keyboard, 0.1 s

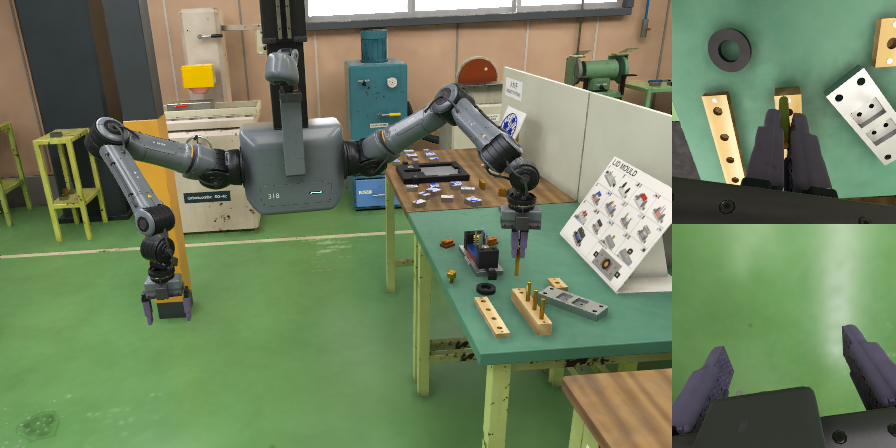R -501 791 1379, 0 100 0, -99 0 -14, 94. L 448 620 1346, 0 100 -1, 98 0 -20, 9. Base. Camera 1574, -2 36 93, 100 4 0

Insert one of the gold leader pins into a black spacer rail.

L> a4 r7 w23 x9
